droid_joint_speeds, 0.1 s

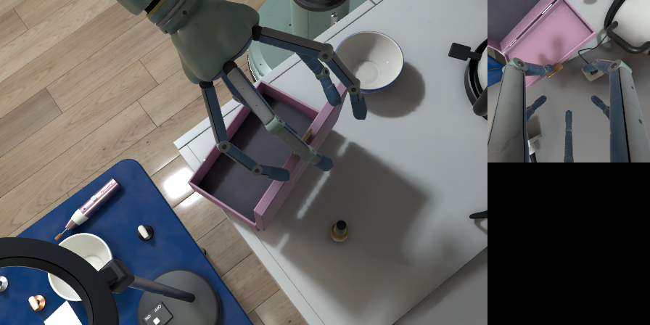R joints 17 24 5 18 60 19 -133, 633 46 1009, 34 69 -64, 29 57 77, 102, tips 0 -58 192, 54 -18 192, 33 46 192, -33 46 192, -54 -18 192. Torso joints 303. Camera 846 62 1528, -31 -17 -94, -15 98 -13

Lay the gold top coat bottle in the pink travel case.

[-0.03, 0.00, 0.00, 0.00, 0.02, -0.01, 0.00, 0.43, 0.000, -0.007, 0.010, 0.000, 0.000, 0.000, 0.000, 0.000, 0.000, 0.000, 0.000, 0.000, 0.000, 0.000, 0.000, 0.000]
